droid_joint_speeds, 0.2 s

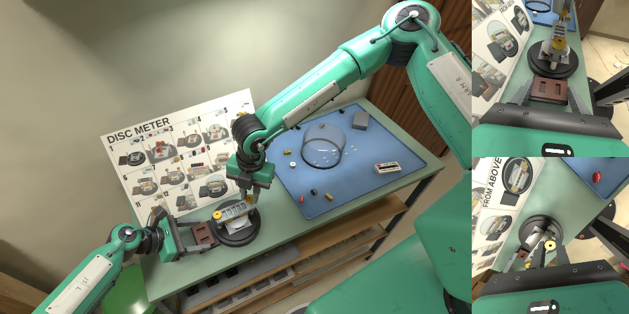R joints 112 11 -113 105 -67 62 133, 468 54 114, -9 11 -99, -77 -64 0, 21. L joints 80 67 -105 111 -41 45 -86, 480 210 28, -7 -82 -57, -100 8 0, 72. Torso joints 600. Base. Camera 109 242 763, 59 -26 -76, -48 -87 -7

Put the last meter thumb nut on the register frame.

[-0.01, -0.01, -0.01, -0.01, -0.02, -0.02, 0.01, 1.00, 0.00, 0.00, 0.00, 0.00, 0.00, 0.00, 0.00, 0.44, 0.000, 0.000, 0.000, 0.00]
